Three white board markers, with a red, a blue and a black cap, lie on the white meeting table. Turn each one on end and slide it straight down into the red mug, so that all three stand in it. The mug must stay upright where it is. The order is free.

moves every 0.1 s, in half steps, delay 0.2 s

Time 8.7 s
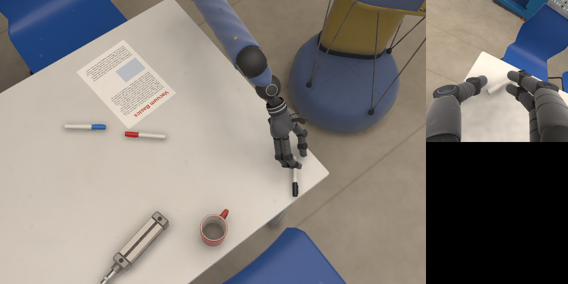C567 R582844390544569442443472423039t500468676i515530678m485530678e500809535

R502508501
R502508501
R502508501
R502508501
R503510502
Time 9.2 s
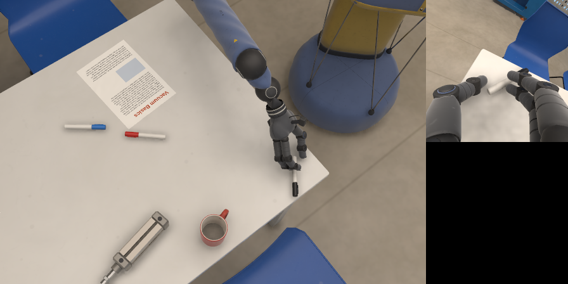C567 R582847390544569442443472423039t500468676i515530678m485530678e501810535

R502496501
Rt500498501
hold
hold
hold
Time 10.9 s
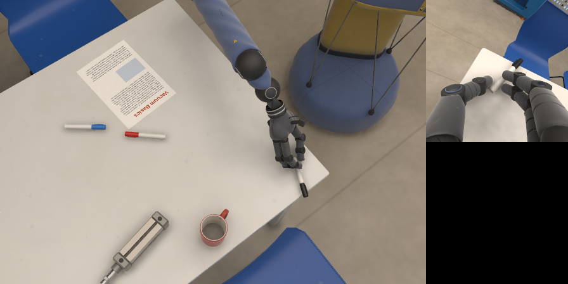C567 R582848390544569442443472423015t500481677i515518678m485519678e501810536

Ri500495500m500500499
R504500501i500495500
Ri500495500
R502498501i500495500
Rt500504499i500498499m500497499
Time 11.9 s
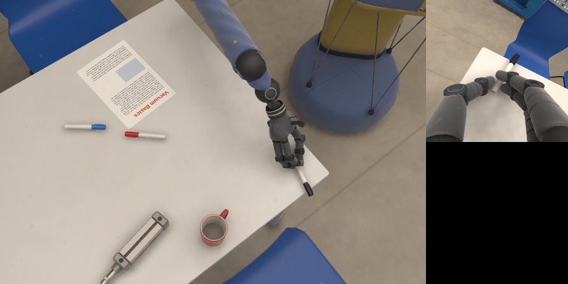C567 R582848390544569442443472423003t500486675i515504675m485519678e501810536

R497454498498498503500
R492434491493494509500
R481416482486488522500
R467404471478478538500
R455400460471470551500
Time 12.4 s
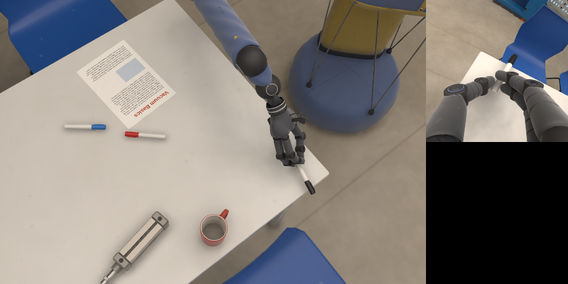C567 R580838388543569441447466422005t500485676i515506676m485518678e499805532

R447404451469464559500t500505499i500499500m500493498
R439414445470462568500t500506498i500498499m500492497
R433422440473462573500t500507497i500497499m500491497
R430430437478460574500t500508497i500497499m500489496
R426438435482460575500t500509496i500496498m500488495
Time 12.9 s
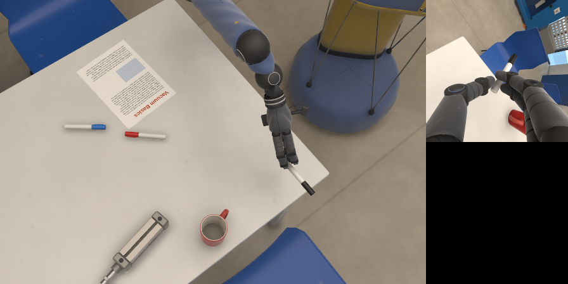C567 R568817377529570434490434426004t500485676i515505676m485518678e498796523

R425444434486460576500t500509496m500487495
R423450432490460578500m500486495
R422456431495460578500i500498499
R423462430501460580500
R421466428505460578500
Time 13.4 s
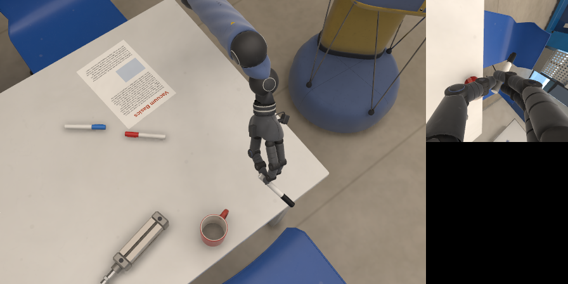C567 R545801358505571430566445449001t500487675i515501674m485519678e501785504

R423470430511458577500
R423474432515458575500
R429480435517460572500
R436488442518464565500e521456450
R449492452518470555500e514446463
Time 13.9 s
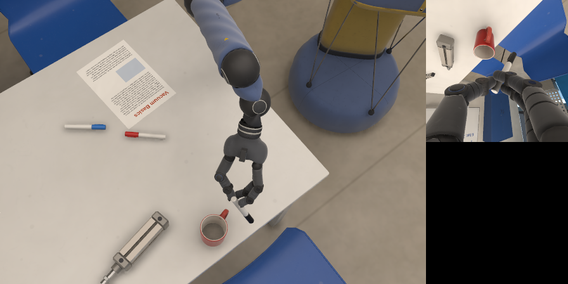C567 R524794339484573434598505482000t500487675i515501674m485519678e507774487

R463494466517476544500e513458470
R474498477513482533500e513480477
R484504488507490521500t500508497m500485494e507494488
R494504495503496510500
Rt500507498i500499500
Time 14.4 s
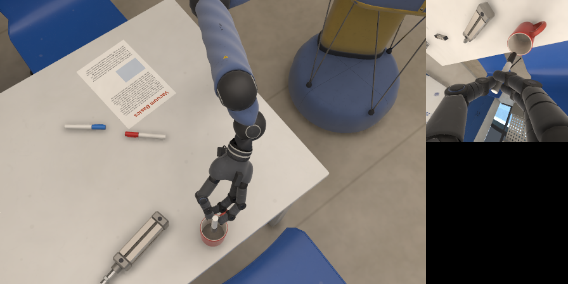C567 R512793329470574439589544509000t500487675i515501674m485519678e510765480

Rt500503499i500502501m500489496
Rt500501500i500503502m500491497
hold
Ri500502501
R506500505500502497500t500504499
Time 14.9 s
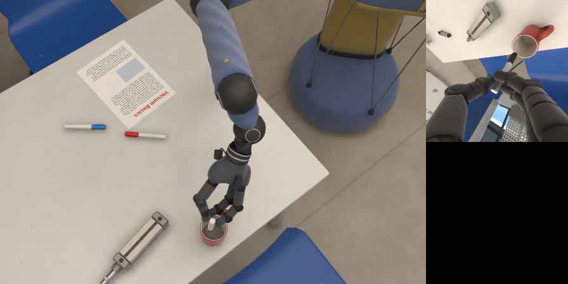C567 R511794329469573439588546510003t500485676i515503676m485518678e510765480

R508504509500506497500
R509514512499508494500
R508526509499510492500
R505544507
R504556501500502497500
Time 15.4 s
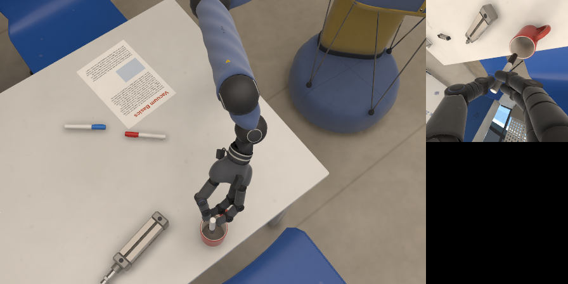C567 R512797330469574440590543506004t500485677i515504676m485518678e510767480

R501564498
R500562500
R502558501
R503546502i500499500m500491497
R503536502
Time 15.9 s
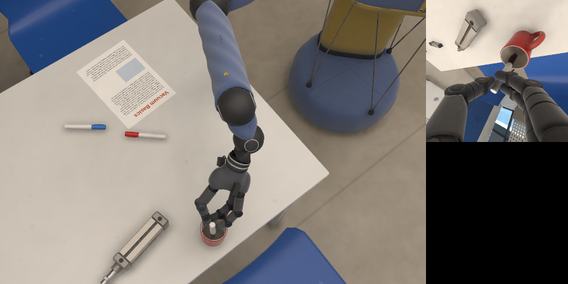C567 R512812330469575441591541504004t500485677i515504676m485518678e509774483

R502524501
R502514501
hold
hold
R503494502
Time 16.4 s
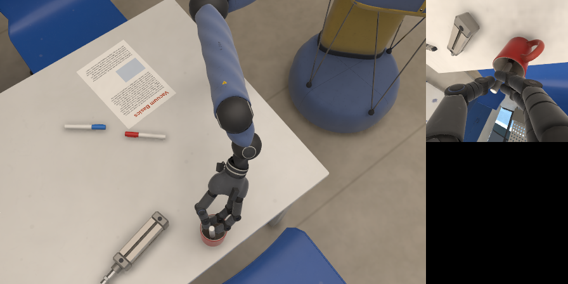C567 R512821330469575441591541504004t500485677i515504676m485517678e509777484

hold
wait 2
R502498501
R502500501
R503502502
R503500502
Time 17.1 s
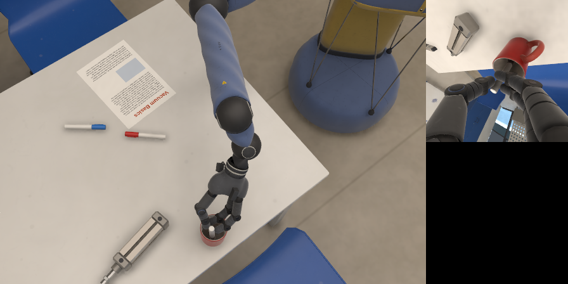C567 R512821330470575441591541504004t500485677i515504676m485517678e509777484

R502500501
R502500501
R502502501
R503502502
R503502502
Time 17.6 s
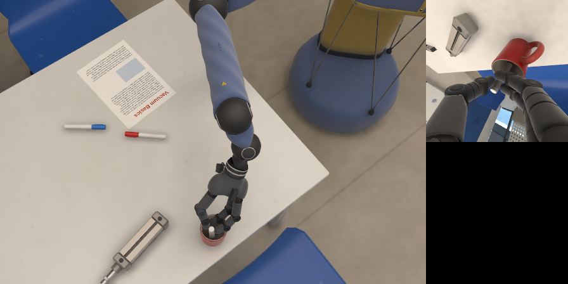C567 R512822330470575441591541504004t500485677i515504676m485517678e509778485

R502500501
R502496501
hold
hold
hold
hold
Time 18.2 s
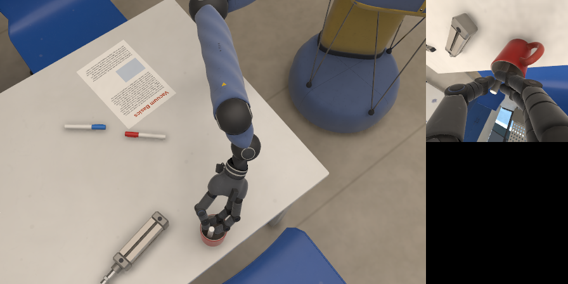C567 R512823330470575441591541504003t500484677i515504676m485516678e509778485

hold
R502494501m500494498
Rt500502499m500498499
R503492502t500499500i500501500m500501500
R503492502t500498500i500502500m500502500
Rt500496500i500504500m500503500
R502492501t500496500i500505500m500504500
R502490501t500490500i500518501m500510500
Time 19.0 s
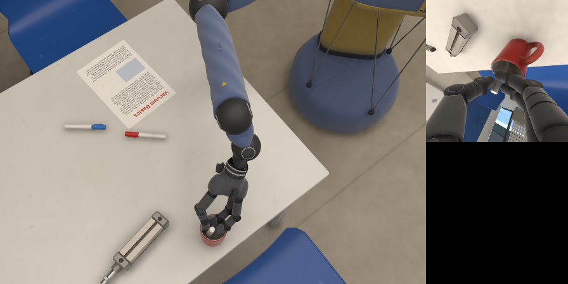C567 R512822330470575441591541504007t500483677i515505676m485519678e509778485

R503488502t500487500i500522502m500513500
R503476505i500519502m500508500
R504458508i500511501
R506436512
R507422521500498503500
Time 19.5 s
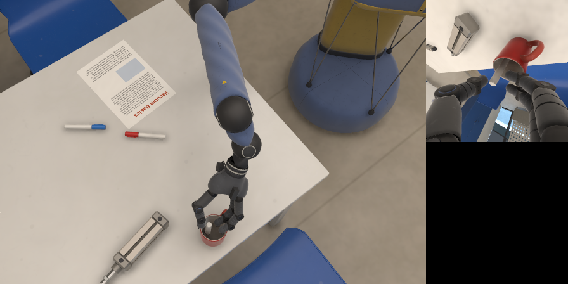C567 R512818330470574441591541504039t500468677i515528678m485531678e509776485

R494424543511480521500
R476432570521460542500
R460456590528448555500
R452478600532446560500
R447500601534446560500
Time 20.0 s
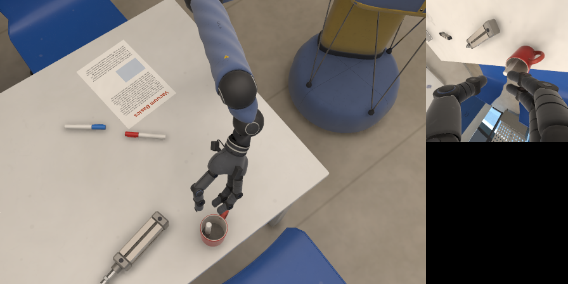C567 R509802341466573441579556525040t500468677i515530678m485531678e505769489

R445508599536446558500
R444518601538446558500
R447522601540446556500
R447530601542448556500
R448534599544448554500
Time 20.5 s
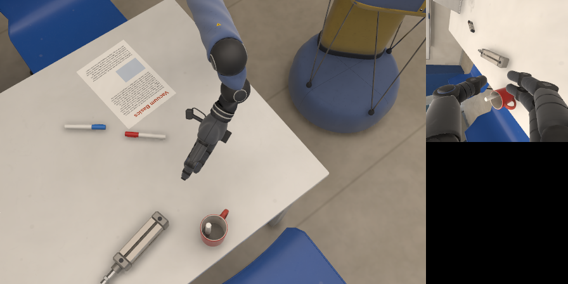C567 R494805370455570444512566574040t500468677i515530678m485531678e493763517

R449540595547450554500
R450546593547450554500
R453554590548450553500
R454560588549450551500
R460566580550454547500
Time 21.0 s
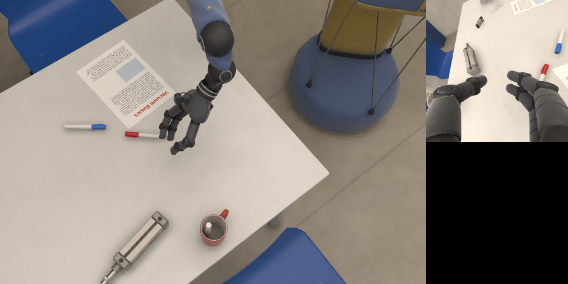C567 R480817394446568450450523584040t500468677i515530678m485531678e488760540

R466570570548458543500
R475570552537466534500
R486562535526476523500
R494548521513488513500
R498536509
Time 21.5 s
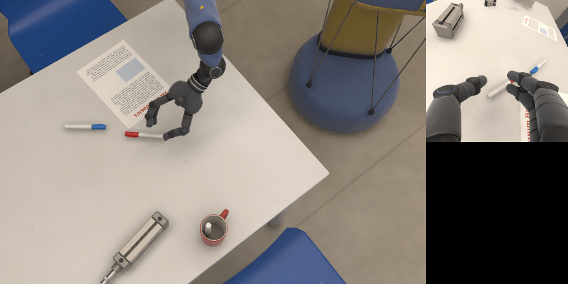C567 R471835410440566455425474561040t500468677i515530678m485531678e487759553

R501518506
R502504504
R504496501500500500500
R503494500
hold
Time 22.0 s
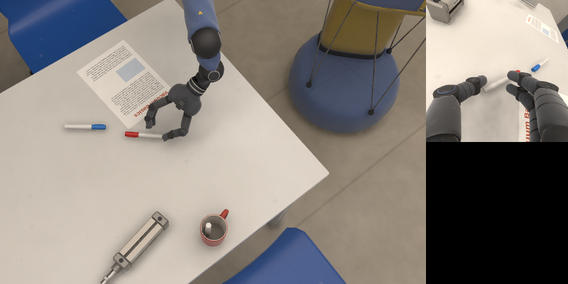C567 R471840411439565455425471559040t500468677i515530678m485531678e487760554

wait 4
R503496500
hold
hold
hold
R504498501
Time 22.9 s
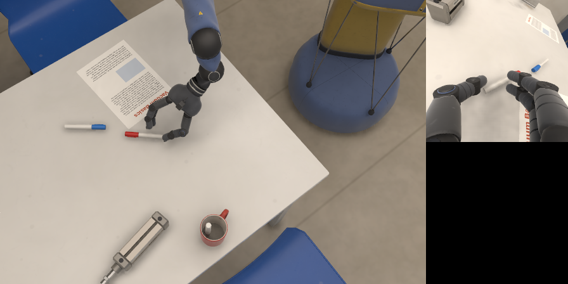C567 R471840411439565455425471559040t500468677i515530678m485531678e487760553

R503502500
R502504497
R502506497
R504506498
R503506500
R503506500
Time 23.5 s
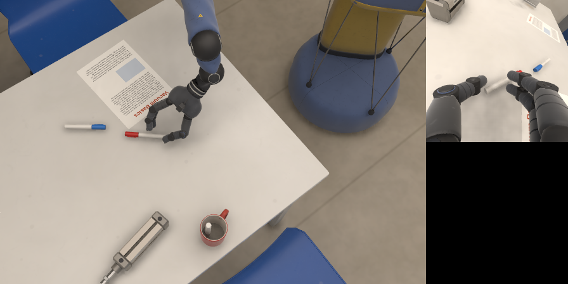C567 R471842410439565455425471559040t500468677i515530678m485531678e487761552

R503506500
R502506501
R502506501500498500500
R502508501
R503508502
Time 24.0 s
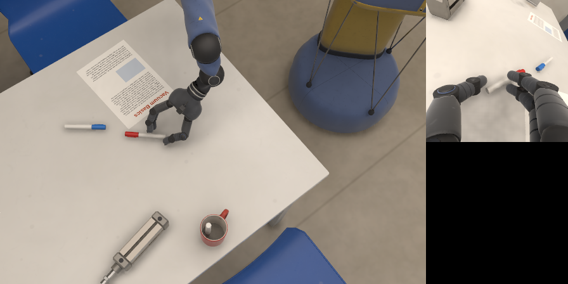C567 R471845410439565455425471559040t500468677i515530678m485531678e487761552

R503508502
R502506501
R502506501
R502506501
R502496501
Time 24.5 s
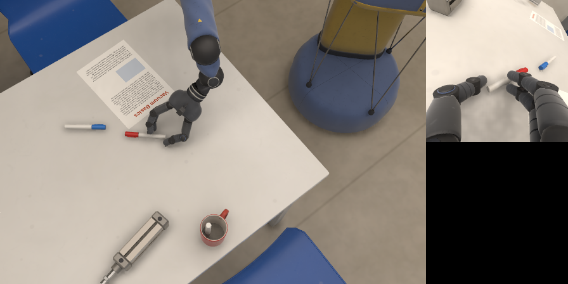C567 R471847410440565454424471559040t500468677i515530678m485531678e487762552

hold
hold
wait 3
R503496502t500503500i500496500m500496500
Rt500505500i500494500m500495500
Rt500505500m500495500
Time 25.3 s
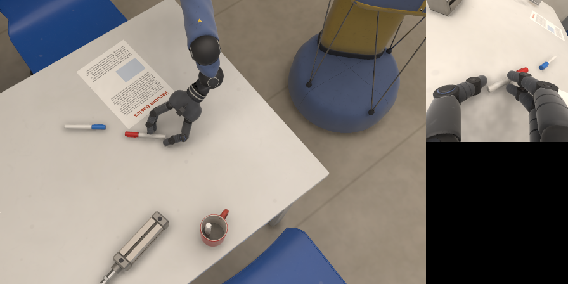C567 R471847410440565454424471559039t500469677i515530678m485530678e487762552

R502496501t500505500i500494500m500495500
Rt500505500i500494500m500495500
Rt500505500i500494500m500495500
Rt500505500i500494500m500495500
Rt500505500i500494500m500495500
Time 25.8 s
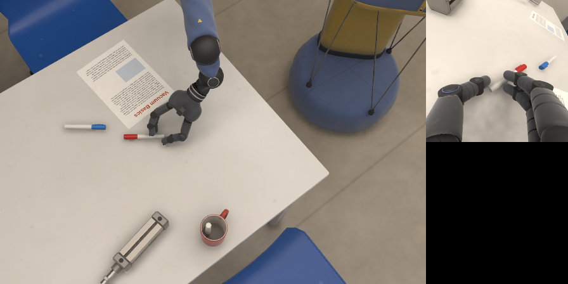C567 R471848410440565455424471558022t500477677i515520678m485522678e487762552

R502498501t500505500i500494500m500494500
Rt500505500i500494500m500494500
R502500501t500500499i500494500m500500499
Rt500499500i500494500m500500499
R503500502t500503499i500498499m500496499
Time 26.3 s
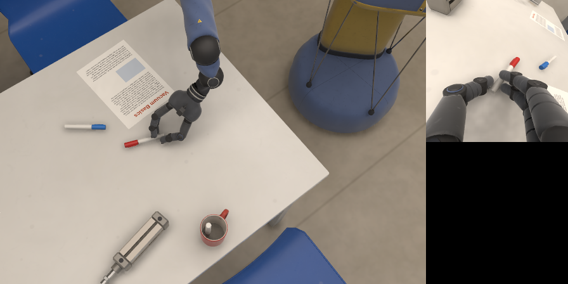C567 R471848410440565455424471559011t500482677i515513679m485518679e487762552

Rt500509497i500496497m500492498
Rt500513495i500493496m500488496
Rt500514495i500493497m500487496
Rt500511496i500495498m500486495
Rm500485495
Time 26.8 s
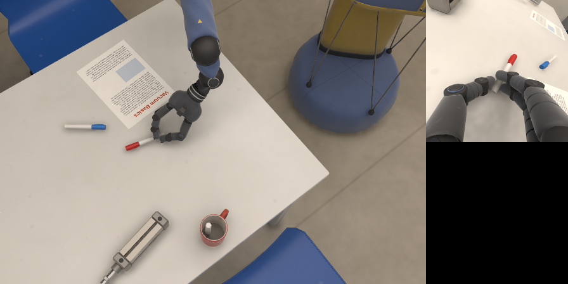C567 R471848410440565455424471558002t500487675i515504675m485518679e487762552

Ri500498499m500483494
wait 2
R503480500
R504460498500502500500
R509436492495506496500
R514418483489512489500
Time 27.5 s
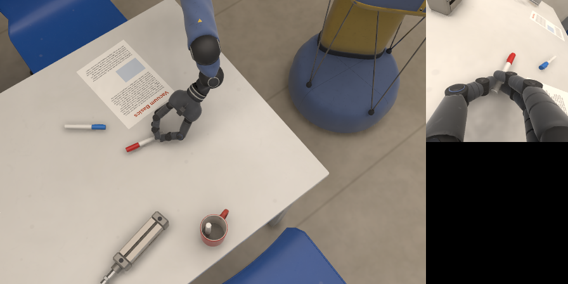C567 R471846410440565455424471559001t500487675i515502674m485519679e487762552

R523404470478524480500
R532394456467536471500
R542396444459542465500
R545400436457548461500
R549406427455552457500e510504406
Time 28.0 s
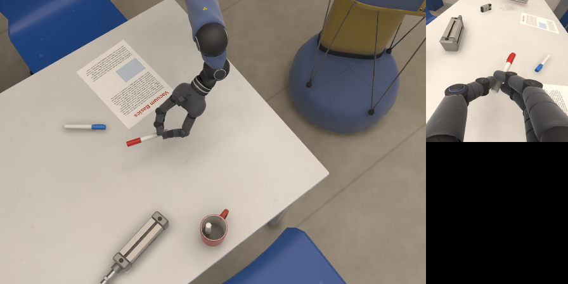C567 R477822401442567453438501578001t500487675i515502674m485519679e488761543

R552416424455552457500t500508497m500482493
R546432435461544465500
R539450450471534472500e511488440
R533460457474530475500e511470453
R534460456473530476500e512460456
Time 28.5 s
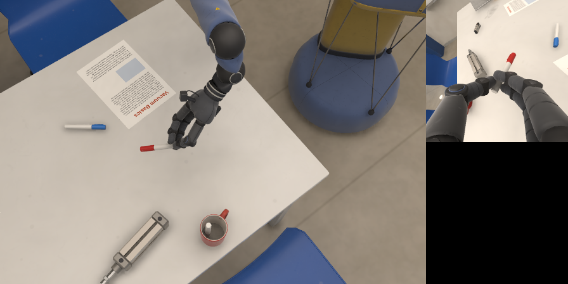C567 R488804384446569452481546587001t500487675i515502674m485518679e491761522

R539460447471536472500
R545456436466540466500e518456438
R551456428462546460500e525448433
R556452422458552457500e531456425
R564458415456556453500e536458422
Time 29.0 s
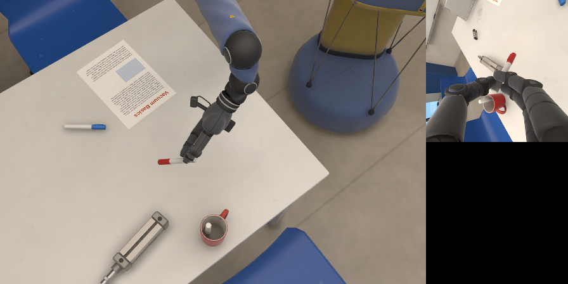C567 R497795370448570450519566573001t500487675i515502674m485518679e495752510

R563464412455556450500e538438428
R561466416457556451500e542422434
R556474422459554452500e543422442
R550478433463550456500e541438448
R539486447470542464500e532474456
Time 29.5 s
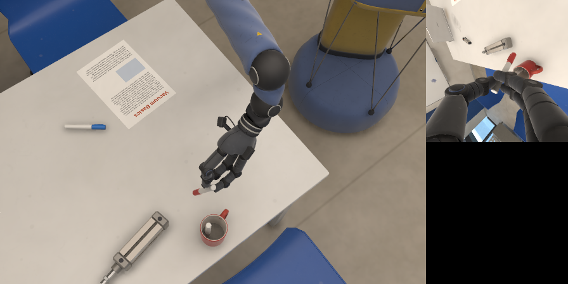C567 R513786346453571448577562516001t500487675i515502674m485518679e507731487

R530496462477532472500e520502468
R520502475483522479500
R513500487490514487500
R508498496
R504496501
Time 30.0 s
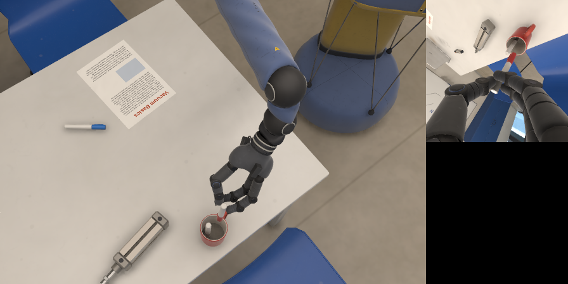C567 R520786336456572447589542483001t500487675i515502674m485518679e512728479

hold
Rt500508497m500481492
hold
R503496502
R502496504
hold
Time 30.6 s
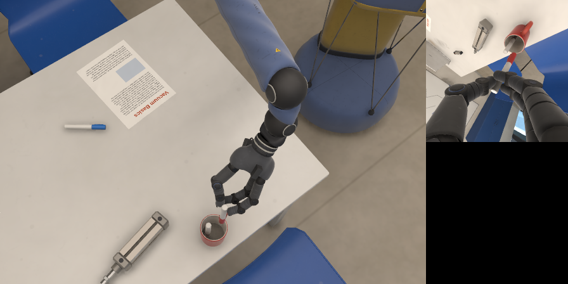C567 R520786335456572447589542483001t500487675i515502674m485518679e513728479

hold
hold
R499508504499498502500
R498524506499496504500
R498542506
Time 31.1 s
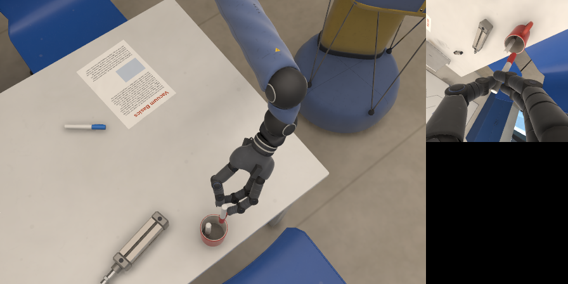C567 R520786336456572447589542483001t500487675i515502674m485518679e512728480

R503552502498498503500
R503566502
R503574502
R503576502500500500500e497530498
R503574502
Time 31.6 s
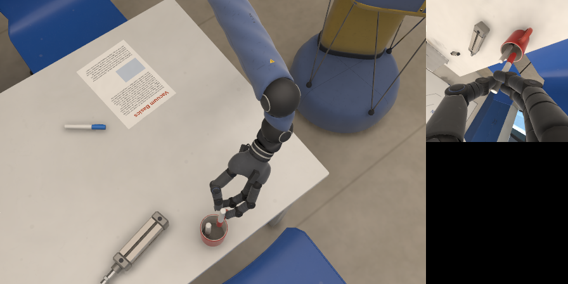C567 R519800336455571445588544484001t500487675i515502674m485518679e510734481

R503562502
R502554504
R503538502
R503528502
R503512502t500507498
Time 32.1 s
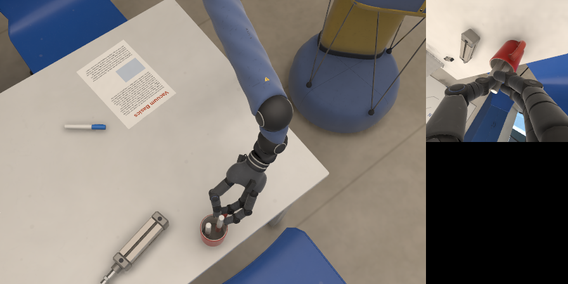C567 R519819336455571446588544484001t500487675i515502674m485518679e509742480

hold
hold
hold
Rt500509497i500499500
hold
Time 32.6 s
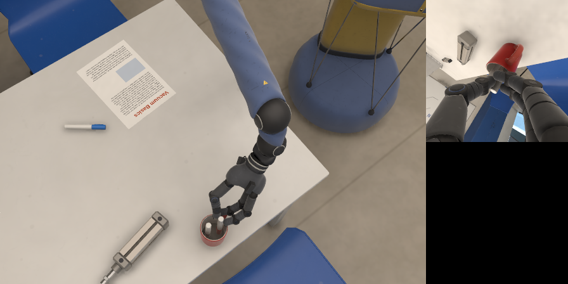C567 R520821336455571445588544484001t500485676i515501674m485517679e509743481

R503496500
hold
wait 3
R502498501
hold
R502500501
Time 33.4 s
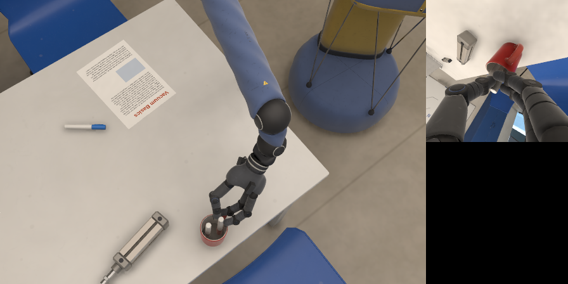C567 R520821336455571445588544484001t500486676i515501674m485517679e509743480

R503500502
R503502502
hold
R502500501
R502500501i500498500m500481492
